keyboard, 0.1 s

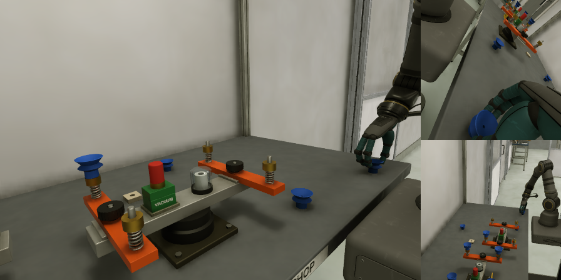R 398 216 574, 0 100 0, -97 0 -26, 33, tips 12 16 104, 18 61 105, 3 63 105. Base. Camera 247, -1 23 97, 100 6 0

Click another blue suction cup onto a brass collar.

> r2 x15 index -1 -2 0
